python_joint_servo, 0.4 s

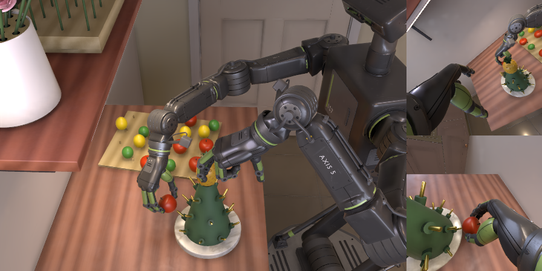R joints 83 -1 -78 40 92 -61 5, 610 98 92, -29 19 -94, 77 63 -11, 41, tips 15 17 125, 24 72 125, 6 73 126, -10 43 56, -22 42 51. L joints 102 57 -56 100 86 -99 26, 471 281 362, 0 0 -100, -96 26 0, 96, tips 15 11 123, 24 -105 124, 6 -105 125, -10 -40 66, -21 -39 60. Torso joints 406. Base. Camera 623 878 1015, -11 -74 -66, -99 17 -2
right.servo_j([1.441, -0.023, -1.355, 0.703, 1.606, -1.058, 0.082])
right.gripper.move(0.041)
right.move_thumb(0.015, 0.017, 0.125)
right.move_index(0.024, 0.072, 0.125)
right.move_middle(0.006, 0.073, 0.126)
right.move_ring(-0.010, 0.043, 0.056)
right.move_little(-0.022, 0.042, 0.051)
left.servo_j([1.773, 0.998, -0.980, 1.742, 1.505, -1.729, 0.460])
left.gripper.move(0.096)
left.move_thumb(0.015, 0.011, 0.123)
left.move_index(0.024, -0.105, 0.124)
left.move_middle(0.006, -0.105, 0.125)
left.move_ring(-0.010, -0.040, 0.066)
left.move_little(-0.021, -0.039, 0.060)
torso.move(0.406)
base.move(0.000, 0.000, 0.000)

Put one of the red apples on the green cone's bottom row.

right.servo_j([1.419, 0.003, -1.372, 0.785, 1.579, -1.038, 0.140])
right.gripper.move(0.026)
right.move_thumb(0.016, 0.032, 0.123)
right.move_index(0.023, 0.066, 0.124)
right.move_middle(0.006, 0.064, 0.124)
right.move_ring(-0.011, 0.042, 0.056)
right.move_little(-0.021, 0.041, 0.052)
left.move_thumb(0.015, 0.012, 0.123)
left.move_index(0.024, -0.106, 0.124)
